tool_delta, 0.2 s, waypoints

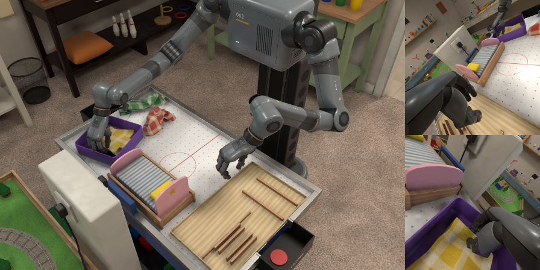R -427 1038 1036, 4 100 6, -43 7 -90, 4, tips 18 40 121, 25 60 123, 6 61 124, -14 59 121. L 59 922 807, 0 100 -1, 96 0 29, 30, tips 17 -24 123, 26 -70 124, 6 -70 124, -15 -70 121. Base. Camera 1070, -3 69 72, 100 4 0

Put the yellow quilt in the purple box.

R500503492485499500512t499490503i500504502m500502501r500504500 L500500500500500500501t500500500i500500500m500500500r500500500 B500500500
